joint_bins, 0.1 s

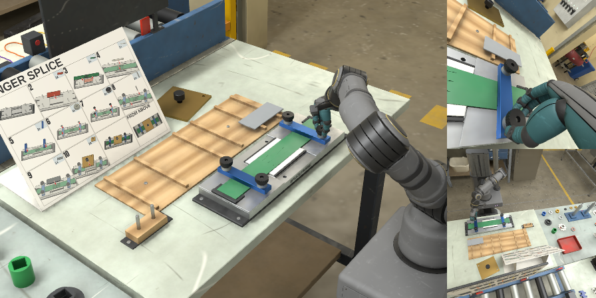R joints 103 -47 70 131 62 41 -28, 417 -122 64, 0 0 -100, 79 -61 0, 21, tips 13 22 104, 21 55 105, 5 56 105. Torso joints 426. Base. Camera -256 1040 953, 53 -62 -58, -77 -64 -2

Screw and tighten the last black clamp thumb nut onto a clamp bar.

133 112 130 122 122 140 158 20 128 128 128 128 128 128 128 128 128 128 128 128 128
